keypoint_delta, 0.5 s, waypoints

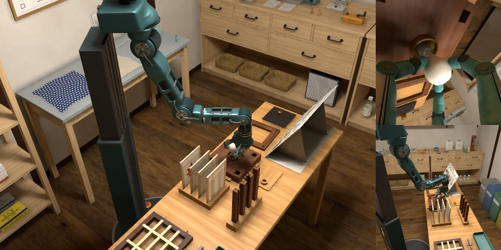R 154 1298 1402, -31 83 46, -52 -55 65, 38, tips 0 -28 152, 22 13 152, -24 14 152. Base. Camera 1407, -3 63 77, 100 5 0

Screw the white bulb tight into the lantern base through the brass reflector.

R430502498591492512681508504t500511496i484491493m516490492 B500500501
